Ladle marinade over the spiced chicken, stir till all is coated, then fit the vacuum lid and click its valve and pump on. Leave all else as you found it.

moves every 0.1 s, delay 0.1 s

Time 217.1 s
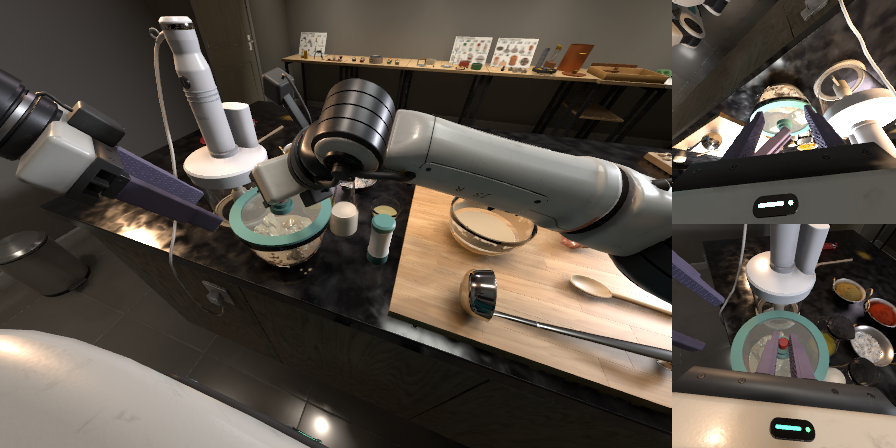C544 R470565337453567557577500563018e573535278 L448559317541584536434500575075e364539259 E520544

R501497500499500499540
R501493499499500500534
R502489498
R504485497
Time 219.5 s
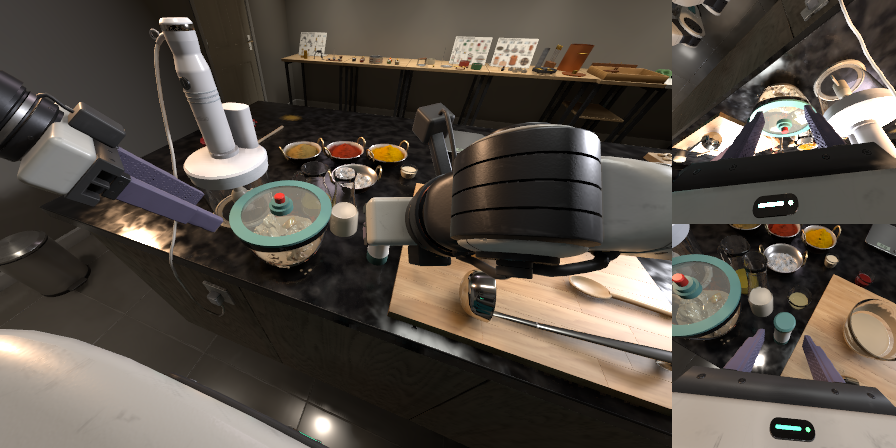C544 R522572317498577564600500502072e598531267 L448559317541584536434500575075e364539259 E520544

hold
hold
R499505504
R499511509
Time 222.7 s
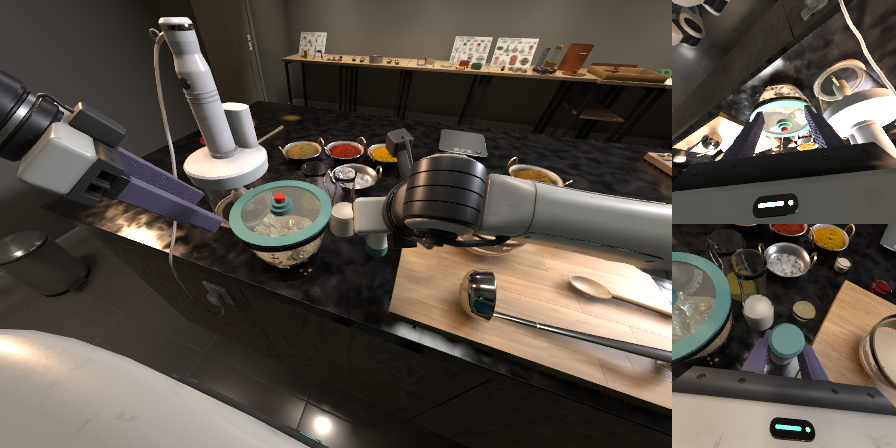C544 R519578332496577564600500507043e594534269 L448559317541584536434500575075e364539259 E520544

R489454500500494500500
R487458500500494500500
R483464501500494500500
R479469502500493500500
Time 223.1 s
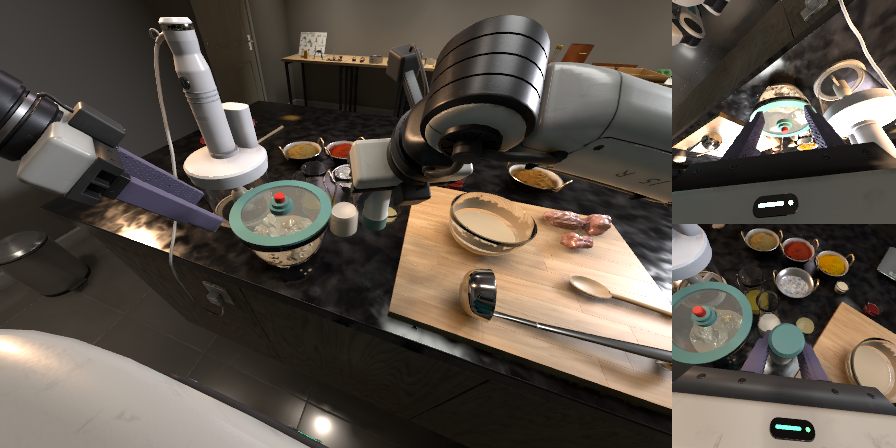C544 R514559332490577563599500516043e591524270 L448559317541584536434500575075e364539259 E520544

R474475503501492500500
R470481505501492500500
R465487506500491501500
R461492507500491501500
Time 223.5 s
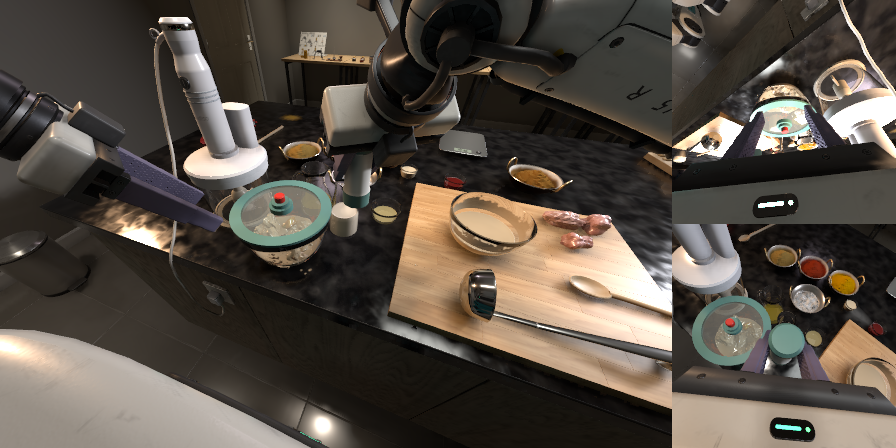C544 R500549334481577561596500529043e581520273 L448559317541584536434500575075e364539259 E520544

R458497507501491500500
R456500507501490500500
R456501507501490501500
R459502507500491501500
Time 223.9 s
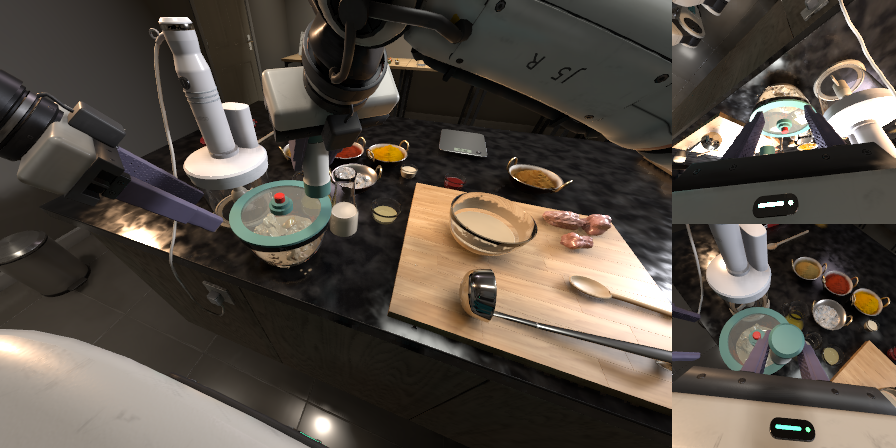C544 R481548337473577558590500543043e568519277 L448559317541584536434500575075e364539259 E520544

R467505506500494500500
R475508505501497500500
R485507503
R492505501
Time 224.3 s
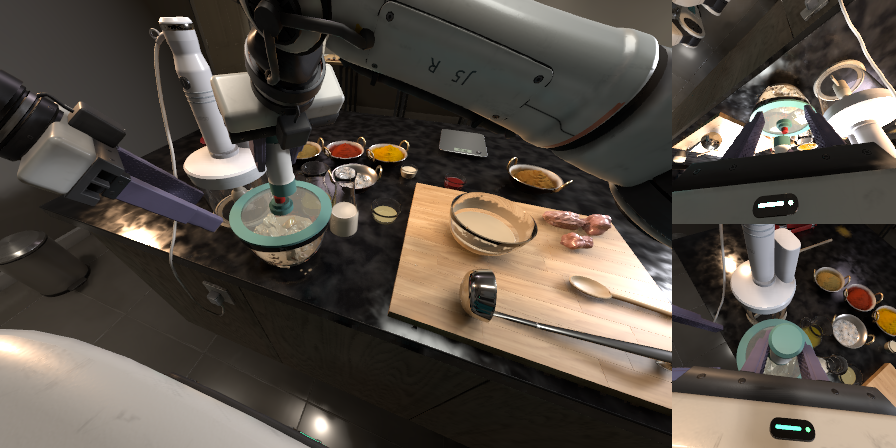C544 R470551339470577556588499548043e559520278 L448559317541584536434500575075e364539259 E520544

hold
R500501500
hold
R500500500
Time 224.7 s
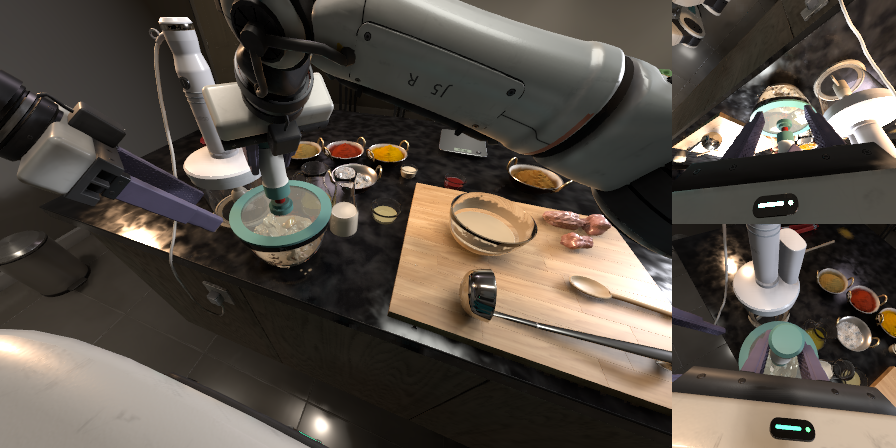C544 R469552340469577557588500548043e558521279 L448559317541584536434500575075e364539259 E520544

hold
R500503500500499500500
R500506500
R501508500
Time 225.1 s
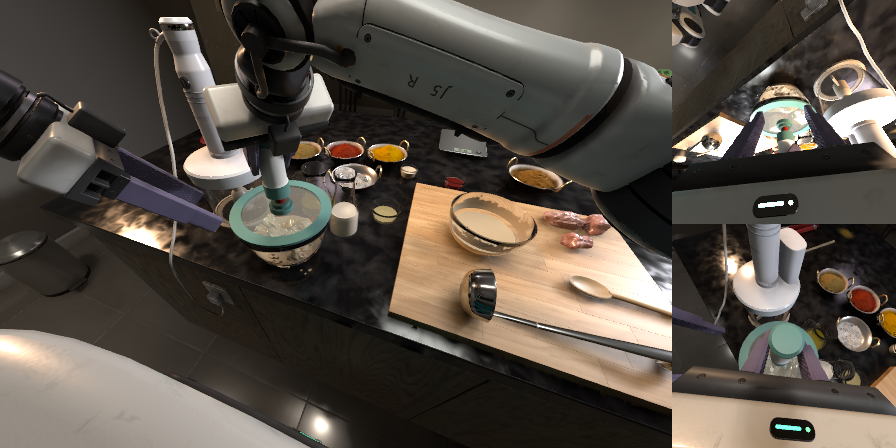C544 R469553340469577556587500549043e559521279 L448559317541584536434500575075e364539259 E520544

R501509500
R500508500
R500507500
R500507500
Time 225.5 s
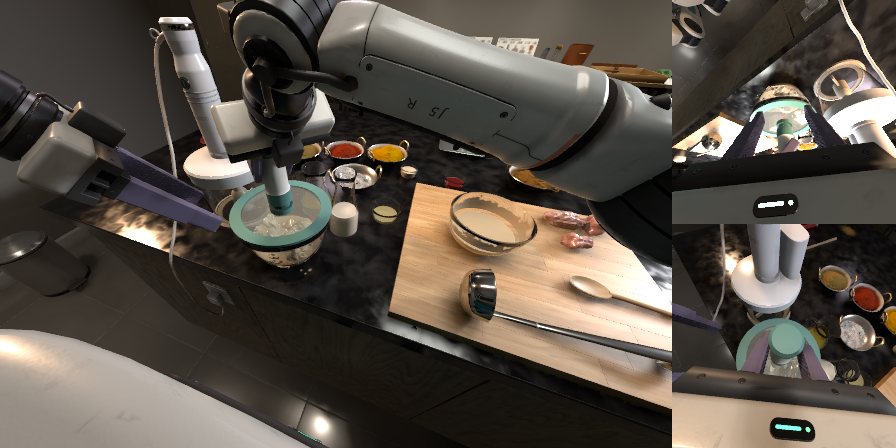C544 R469557340469576556587500549043e560523279 L448559317541584536434500575075e364539259 E520544

R500507500
R500507500
R500507500
R500510500
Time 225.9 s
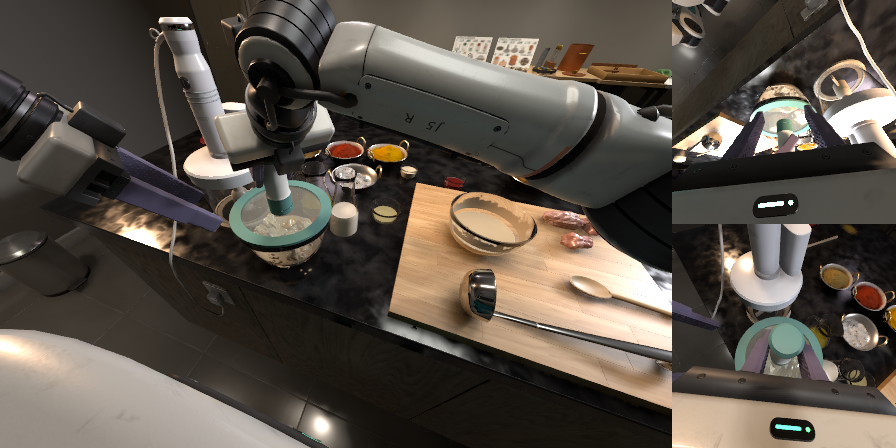C544 R469558340468576557587500549043e560524279 L448559317541584536434500575075e364539259 E520544

R500513500
R500515500
R500516500
R500517500498500499500
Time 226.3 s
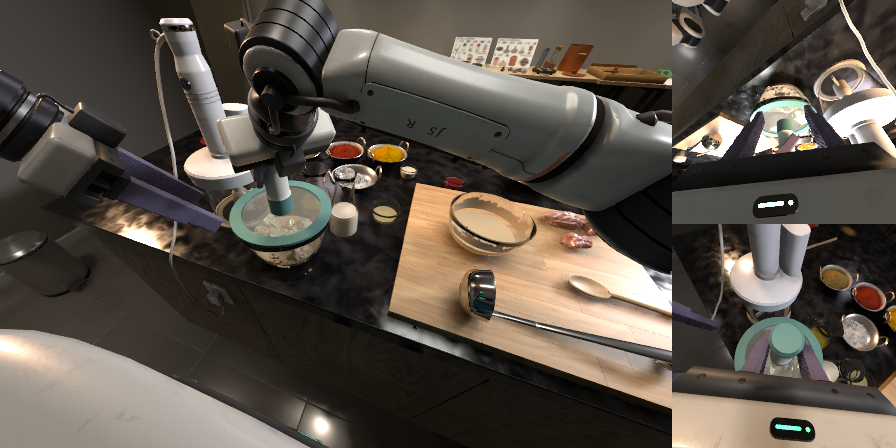C544 R469559340468575557587500549043e560525280 L448559317541584536434500575075e364539259 E520544

hold
hold
hold
R500516500498500499540
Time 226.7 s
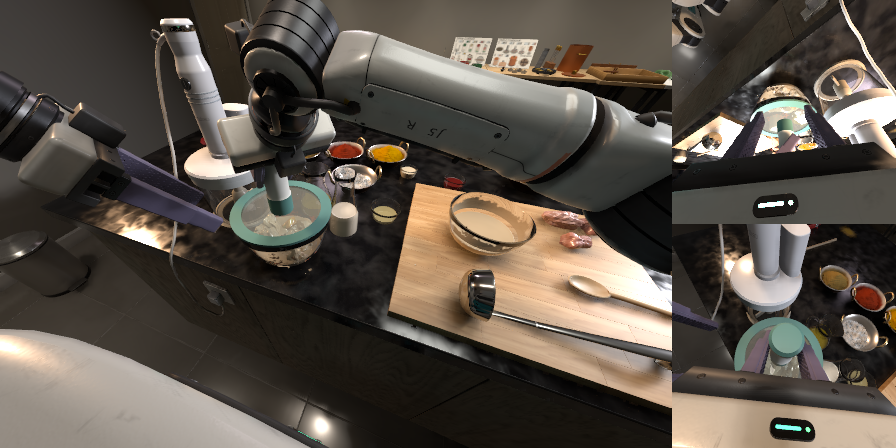C544 R469559340468575558587500549043e560525280 L448559317541584536434500575075e364539259 E520544

R500511500498500499540
R500505500498500499540
R500502500498500499540
R500501500498500499540
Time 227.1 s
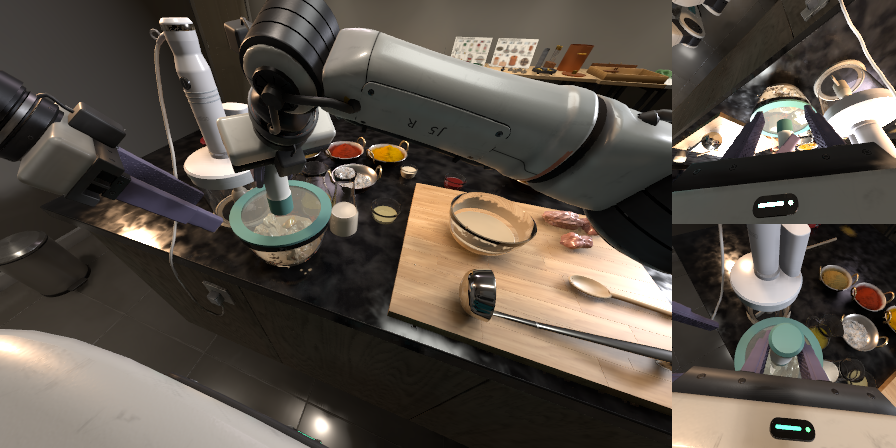C544 R469559340468576557587500549058e560525279 L448559317541584536434500575075e364539259 E520544

R499498499499500499527
R500498499
R501497498 L497500500
R503495497 L494499500
